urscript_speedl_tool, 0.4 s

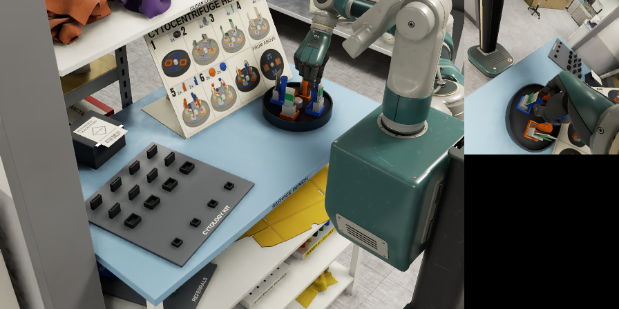R 215 1005 1500, 1 100 -2, -50 -1 -87, 7, tips 15 30 124, 16 59 125, 6 45 63, -10 43 56, -22 42 51. Base. Camera 1113, 0 64 77, 100 0 0

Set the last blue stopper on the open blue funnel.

speedl(in_tool([-0.001, 0.001, 0.004, 0.00, 0.00, 0.00]), a=5)
rq_move(255)
set_thumb([0.000, 0.000, 0.000])
set_index([0.000, 0.003, -0.001])
set_middle([0.000, 0.000, 0.000])
set_ring([0.000, 0.000, 0.000])
set_little([0.000, 0.000, 0.000])
set_base([0.000, 0.000, 0.000])
